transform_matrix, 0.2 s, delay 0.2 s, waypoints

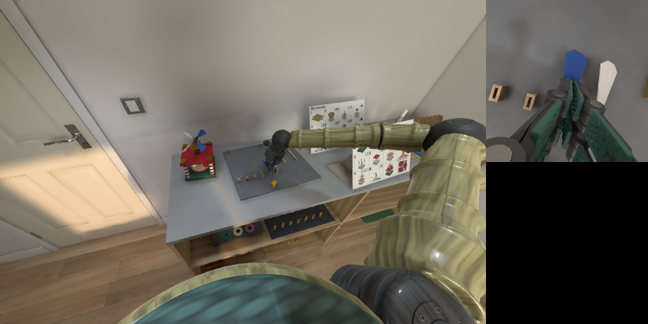R 688 -394 871, 33 -2 -94, -4 -100 1, 2. Base. Head -21 42. Camera 128 -30 1489, 69 -26 -68, -35 -94 0
matrix: 0.943 -0.038 0.331 0.688 -0.032 -0.999 -0.022 -0.394 0.331 0.010 -0.943 0.871; gripper: 0.002
base: 0.000 0.000 0.000
head: -0.359 0.741

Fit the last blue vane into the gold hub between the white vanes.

matrix: 0.930 -0.169 0.326 0.693 -0.157 -0.986 -0.064 -0.384 0.332 0.008 -0.943 0.930; gripper: 0.000
